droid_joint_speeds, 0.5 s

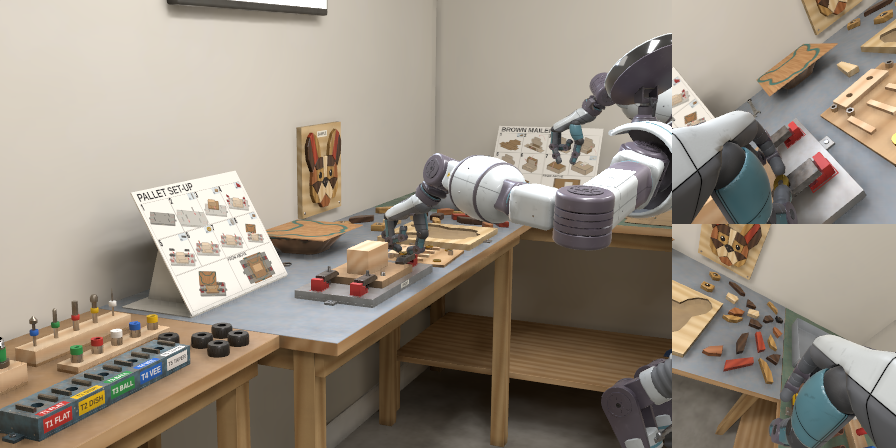R joints -25 98 86 135 81 -83 53, 569 -333 224, -1 0 -100, 100 -1 -1, 14, tips 22 34 153, 23 82 155, 8 55 93. L joints 145 106 -105 127 67 -61 33, 556 549 59, 5 1 -100, -99 -13 -5, 6, tips 24 -39 133, 27 -76 136, 9 -56 79. Torso joints 289. Base. Camera -806 2355 555, 65 -74 -18, -75 -66 -1

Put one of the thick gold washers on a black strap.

[0.00, 0.00, 0.00, 0.00, 0.00, 0.00, 0.00, 0.88, 0.000, 0.000, 0.000, 0.000, 0.000, 0.000, 0.000, 0.000, 0.000, -0.02, 0.00, -0.02, 0.00, -0.03, 0.04, 0.01, 1.00, 0.003, 0.000, -0.001, 0.000, 0.000, 0.000, 0.000, 0.000, 0.000, 0.000, 0.000, 0.000, 0.000]
